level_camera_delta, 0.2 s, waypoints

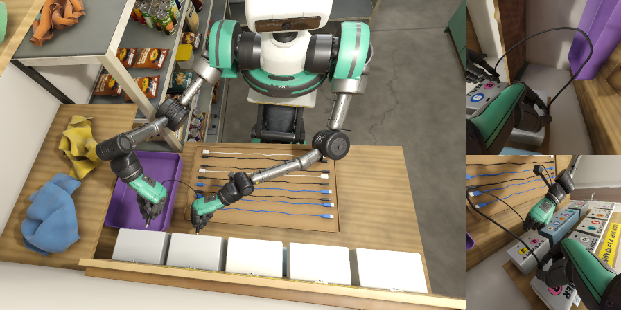R -333 667 133, -34 65 -68, 91 40 -7, 1, tips 16 36 125, 16 58 126, 7 45 63, -10 43 56, -22 42 51. L -239 842 129, -36 63 -69, 91 40 -10, 1, tips 16 -35 125, 16 -57 125, 7 -46 62, -10 -43 56, -22 -42 51. Base. Camera 1034, -13 90 41, 99 14 0

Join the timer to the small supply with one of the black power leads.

R501499498502498499499t500511496i502489496m500500500r500500500l500500501 L495492498500505500499t501489497i502510496m500500500r500500500l501500501
